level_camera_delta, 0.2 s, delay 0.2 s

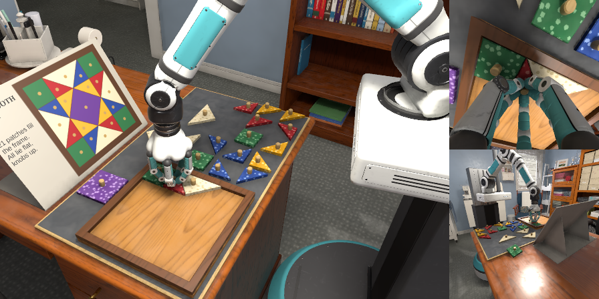R -126 647 686, 0 100 0, 57 0 -82, 11, tips 0 -13 147, 12 -4 147, 8 11 147, -8 11 147, -13 -4 147. Base. Camera 704, 0 63 78, 100 -1 0

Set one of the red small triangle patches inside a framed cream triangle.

R500500500500500500505t500496499i504499499m503503499r498503499l496499499 B500500500
